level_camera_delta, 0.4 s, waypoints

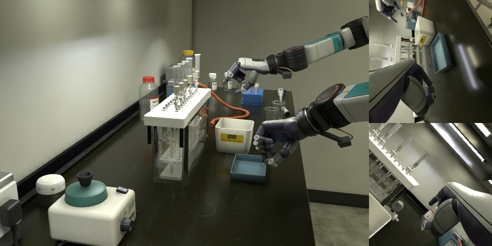R 159 259 1262, -58 80 15, -81 -59 1, 20, tips 15 20 122, 15 75 123, 6 36 87, -9 31 78, -18 32 70. L 188 362 848, -58 79 -20, 33 0 -94, 0, tips 18 -39 104, 19 -54 104, 7 -33 78, -9 -30 71, -18 -31 63. Camera 441, 0 29 96, 100 -1 0

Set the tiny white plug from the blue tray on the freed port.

R499501502500500500501t500500500i500501500m500500500r500500500l500500500 L473452570497513517500t500498499i500502499m500500499r500500499l501500501
